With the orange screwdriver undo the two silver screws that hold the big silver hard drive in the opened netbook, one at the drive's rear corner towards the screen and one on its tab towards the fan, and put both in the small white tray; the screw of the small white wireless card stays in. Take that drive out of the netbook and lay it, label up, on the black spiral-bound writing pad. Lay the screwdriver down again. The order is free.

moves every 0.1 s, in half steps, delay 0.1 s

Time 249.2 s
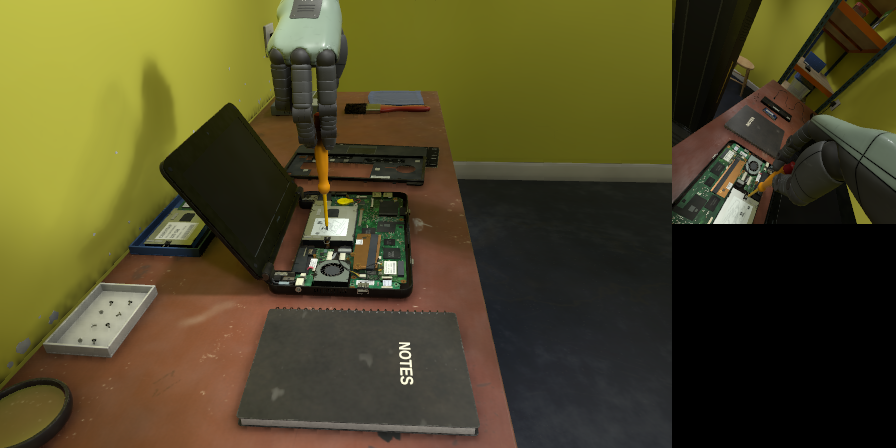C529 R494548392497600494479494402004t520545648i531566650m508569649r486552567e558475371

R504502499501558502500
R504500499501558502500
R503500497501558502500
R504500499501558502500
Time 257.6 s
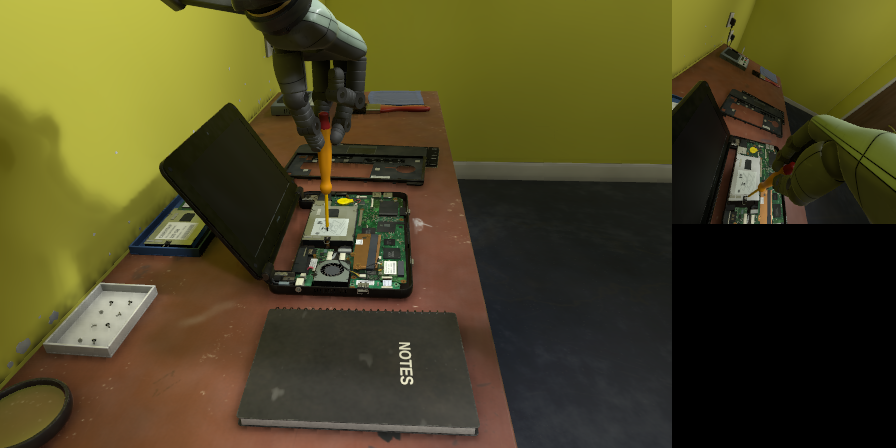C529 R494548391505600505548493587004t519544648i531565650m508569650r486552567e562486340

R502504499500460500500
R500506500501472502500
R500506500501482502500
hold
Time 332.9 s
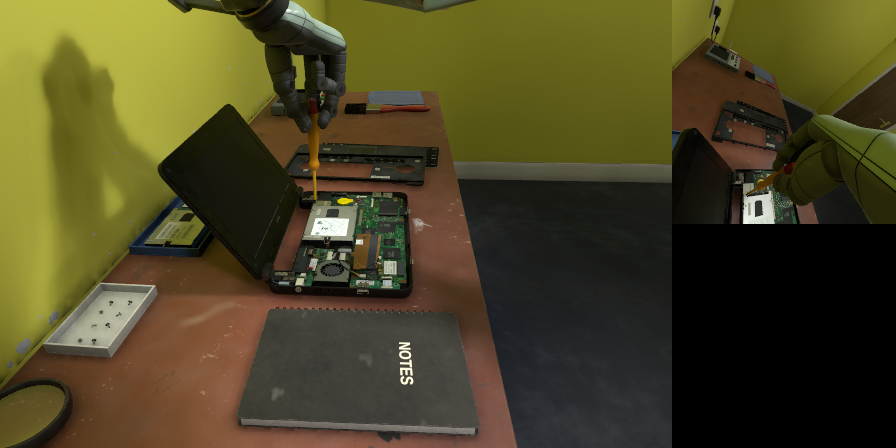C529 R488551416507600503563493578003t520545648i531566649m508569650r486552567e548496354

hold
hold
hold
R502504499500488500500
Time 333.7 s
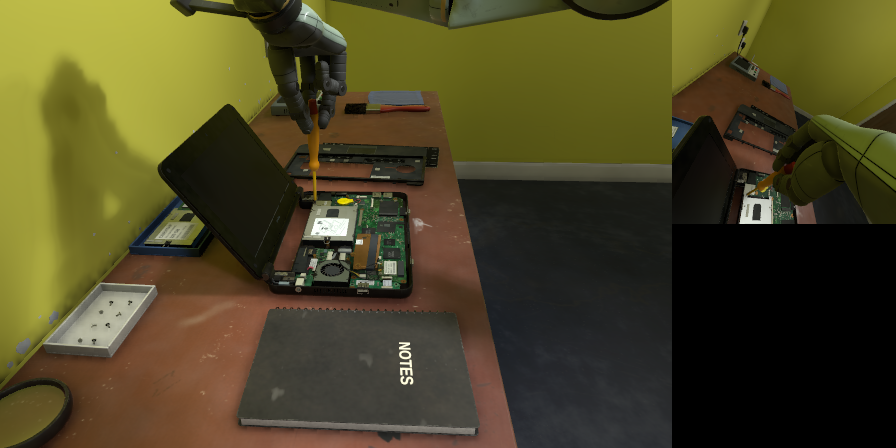C529 R489551416506600505542493590003t520545648i531566649m508569650r486552567e553500351

R504504501500438500500
R502506501500440500500
R502506501500440500500
R504504501500438500500
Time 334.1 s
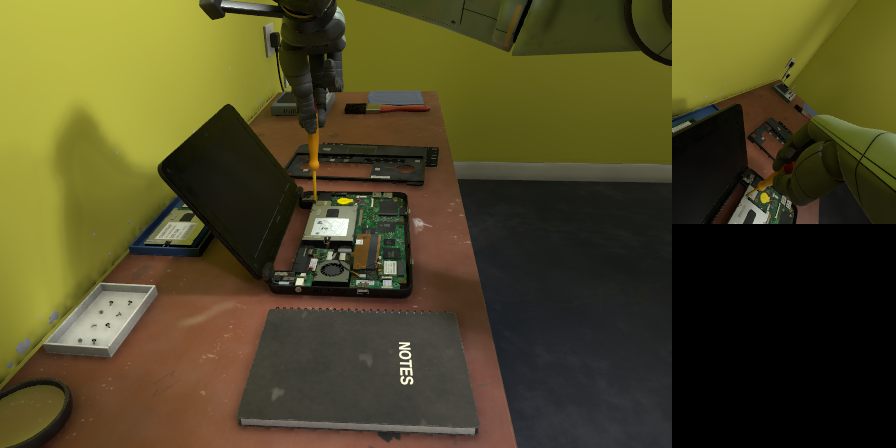C529 R489551417504600507498493600003t520545648i531566649m508569650r486552567e567508347

R504504501500438500500
R504504501501440502500t500515495i498493498m500489494
R502504501499440502500
R502504501498440501500
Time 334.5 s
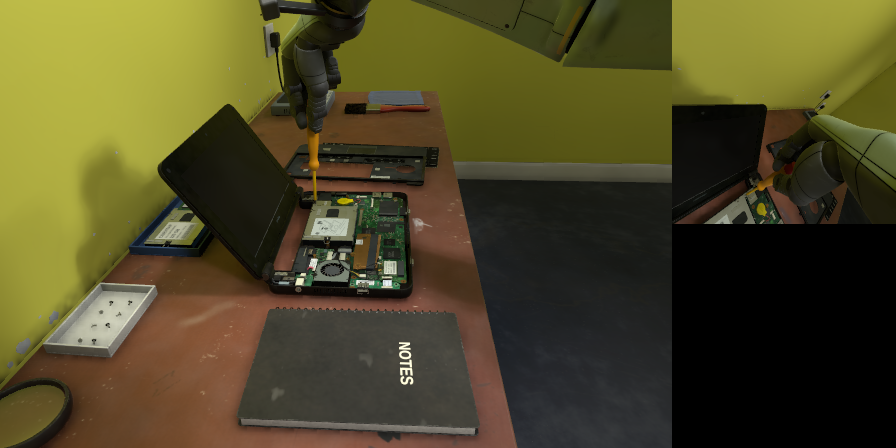C529 R489551417500600508454493588003t520545648i531566650m508569649r486552567e579513345

R502506501500440500500
R502504501501440502500
R503504503498440501500
R503506503498440501500
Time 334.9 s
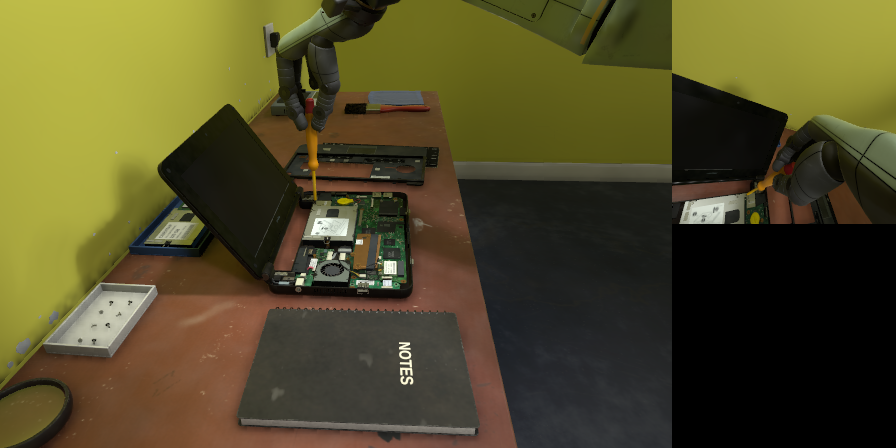C529 R489551417497600507420493559003t520545648i531566650m508569649r486552567e584514346

R501506504500440500500
R501504502500440500500
R501504502498440501500
R501504504498440501500
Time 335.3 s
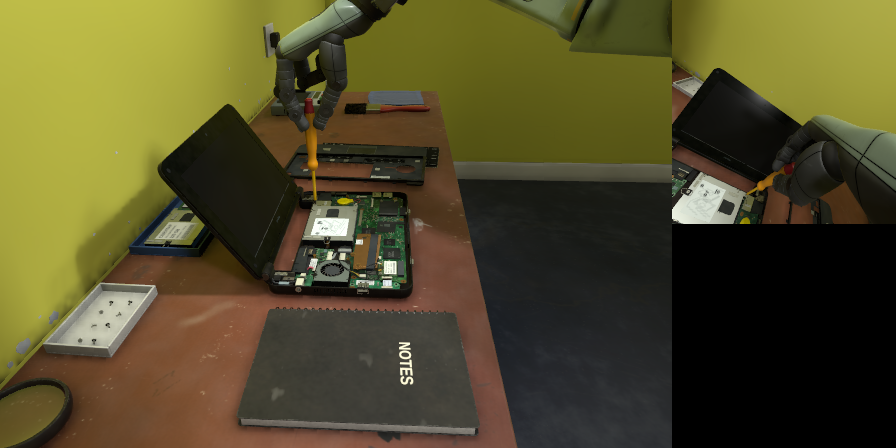C529 R489551418494600506402493518003t520545648i531566650m508569649r486552567e583512353

R501504504498440501500
R499504502498438501500
R499504502499438498500
R499504502499440498500
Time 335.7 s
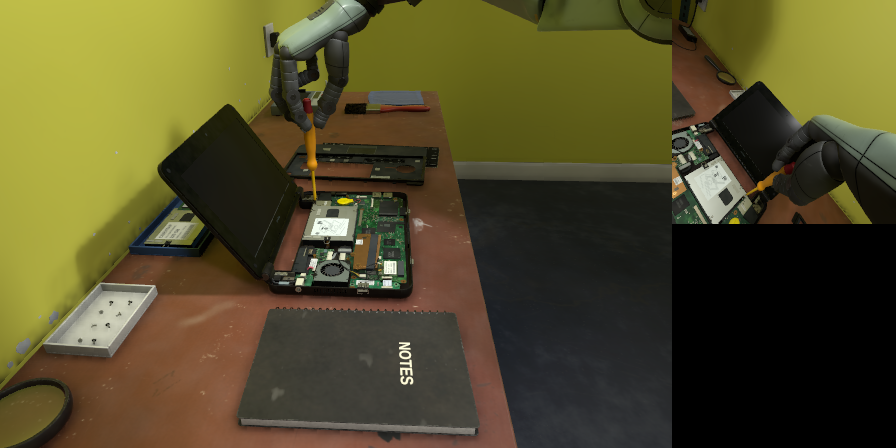C529 R489551418492600502404493473003t520545648i531566650m508569649r486552567e577507363

R498504501498440501500
R500504500498440501500
R501504502499440498500
R498504501499440498500
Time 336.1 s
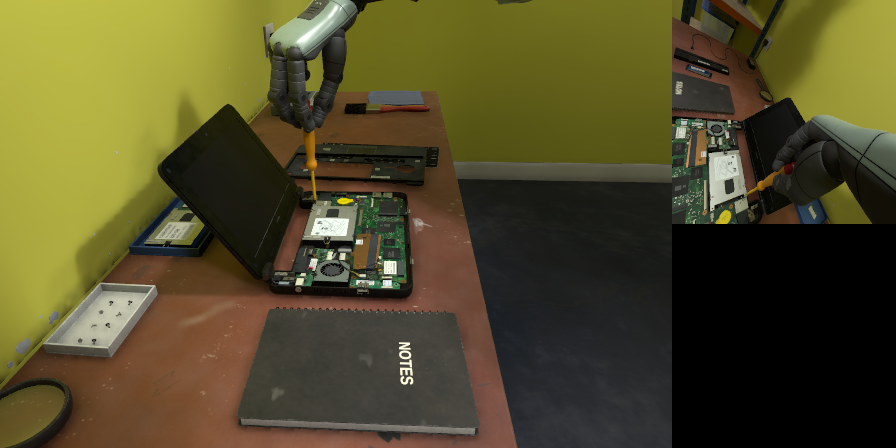C529 R488551418492600499425493434003t520545648i531566650m508569649r486552567e568498376

R498504499499442498500
R498504499500450500500
R500504500500462500500
R502504499499478498500
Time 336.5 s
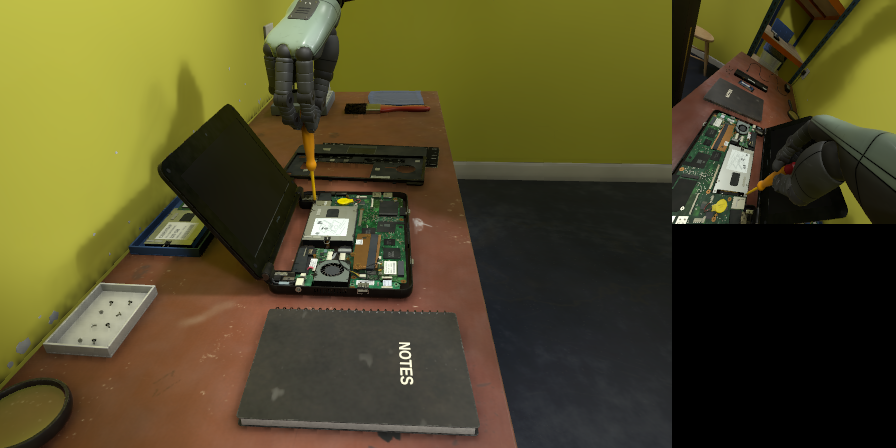C529 R488551418493600496457493410003t520545648i531566650m508569649r486552567e557485386

hold
R500504500
hold
hold
R500500500
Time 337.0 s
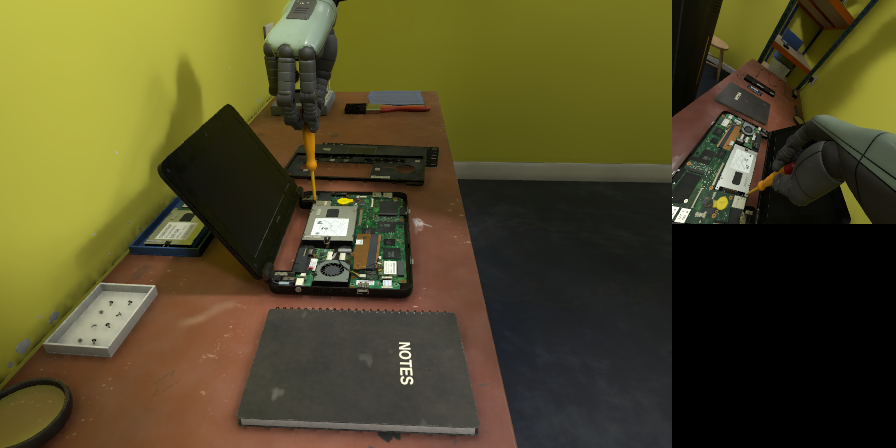C529 R488551418494600495463493407004t520545648i531566650m508569649r486552567e554481388

R500494500
R500492500500506500500
R500492500500512500500
R504494499501522502500
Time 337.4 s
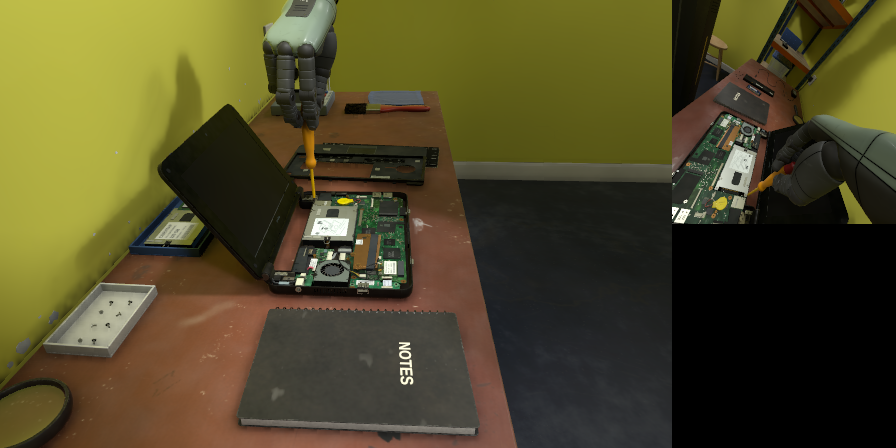C529 R488550418494600495461494408004t520545648i531566650m508569649r486552567e555482388

R504496499501534502500t501515495
R504498499500546500500
R504498499500554500500
R503502497501558502500
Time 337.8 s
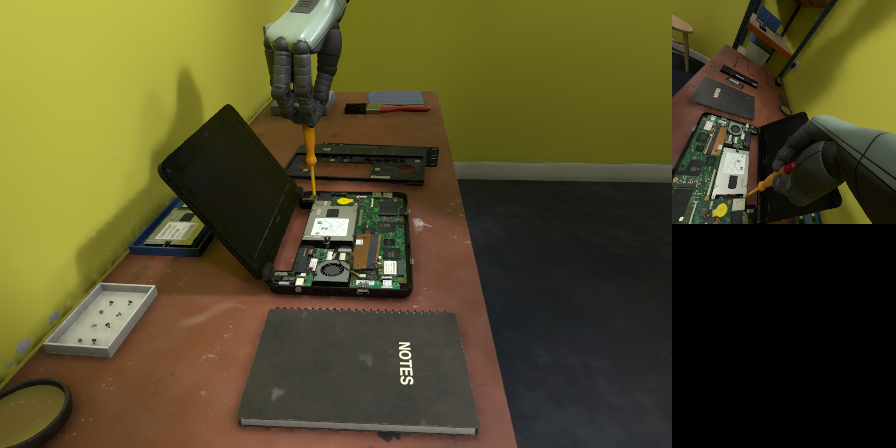C529 R488549418493600497440494421004t520545648i531566650m508569649r486552567e562491382

R503502497501558502500
R503500497501558502500
R503500497501558502500
R503502495501558502500
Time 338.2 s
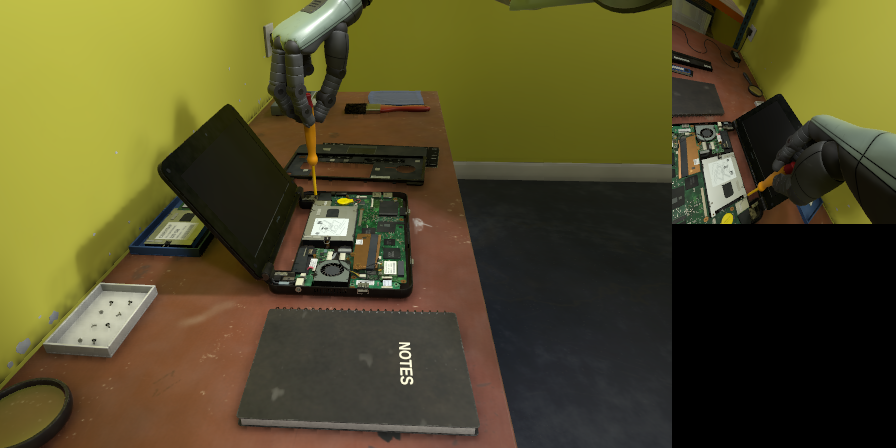C529 R489549418492600501411493455004t520545648i531566650m508569649r486552567e573503370

R501500496502558501500
R501500496502556501500
R499500498502558499500
R499502498502558499500
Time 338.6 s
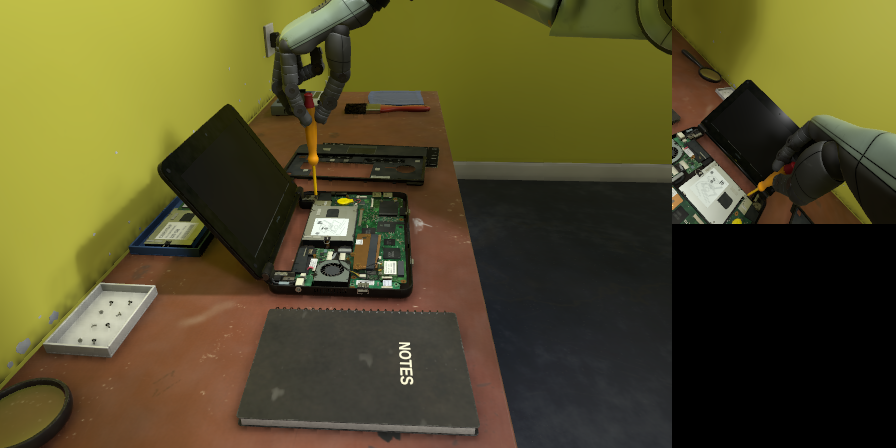C529 R489549417492600504400492497004t520545648i531566650m508569649r486552567e580510358

R499502498502558499500
R499502496500558500500
R497500497500558500500
R497500497502558499500
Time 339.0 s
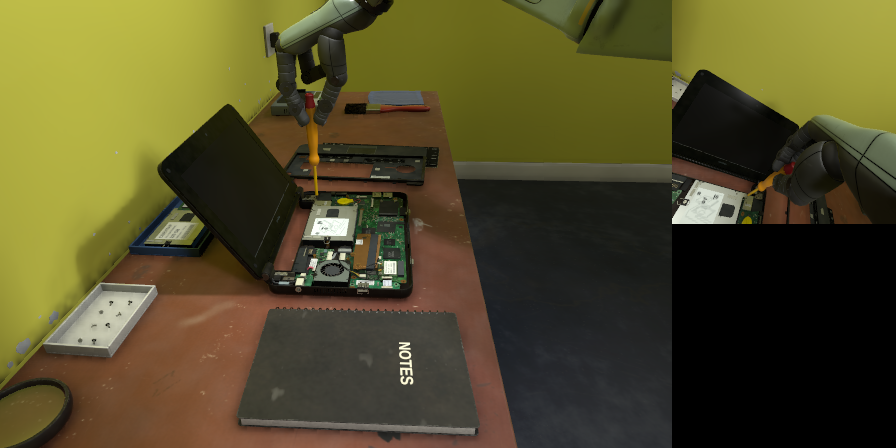C529 R489549417495600507409493541004t520545648i531566650m508569649r486552567e584513349

R498502499502558499500
R498502499502556499500
R498500499501558498500
R498500499501558498500
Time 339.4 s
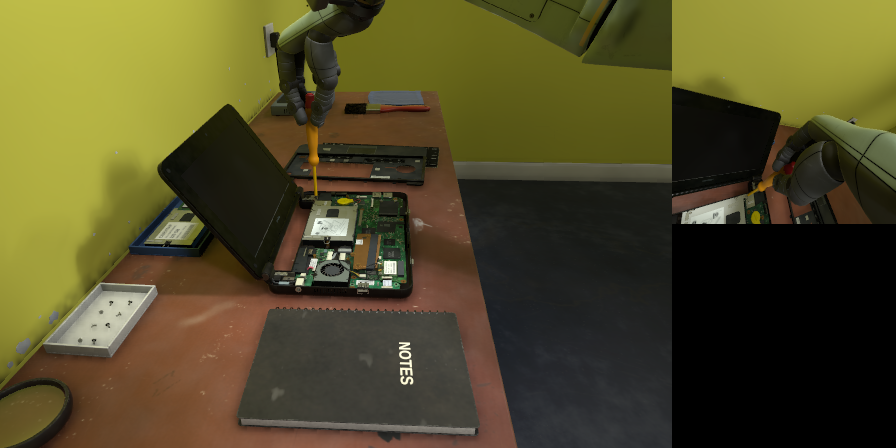C529 R489549417498600508435492576004t520545648i531566650m508569649r486552567e583514345

R498502499499558498500
R496500499499558498500
R496500499501558498500
R496500499501558498500
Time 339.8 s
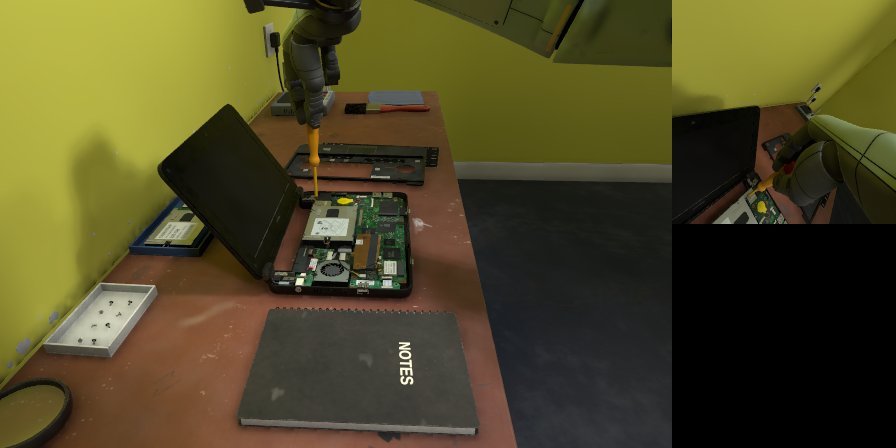C529 R489549416502600508475493596004t520545648i531566650m508569649r486552567e575512345

R498500501499558498500
R498500501499558498500
R496500501499558498500
R496500501498552499500
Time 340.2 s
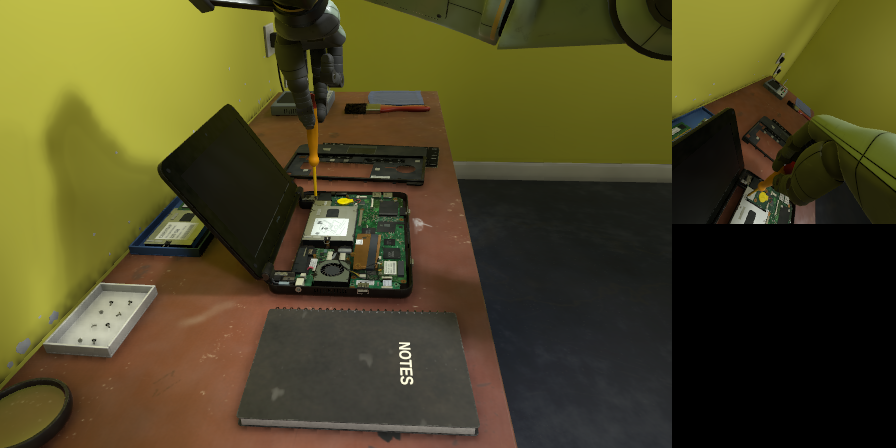C529 R488549416505600507519492598004t520545648i531566650m508569649r486552567e563506348

R498502501497544497500
R500502500499532498500
R500500500499520498500
R500500500499510498500
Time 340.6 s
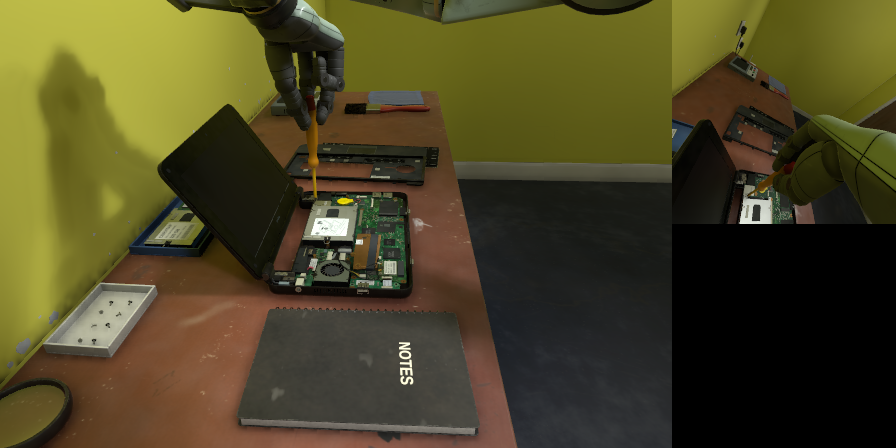C529 R488550416507600505550492586004t520545648i531566650m508569649r486552567e552499352

R500500500500504500500t502515495
hold
hold
R498502501
